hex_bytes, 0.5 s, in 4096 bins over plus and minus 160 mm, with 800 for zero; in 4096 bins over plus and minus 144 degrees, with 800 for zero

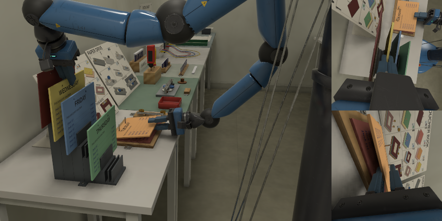R -52 489 1204, -97 17 18, -17 -98 3, 18. L -273 237 922, 9 86 51, 98 1 -18, 5. Base. Camera 533, 0 34 94, 100 0 0

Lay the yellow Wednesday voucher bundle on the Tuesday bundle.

8037F5798800800800B28864803773800800800FFF800800800
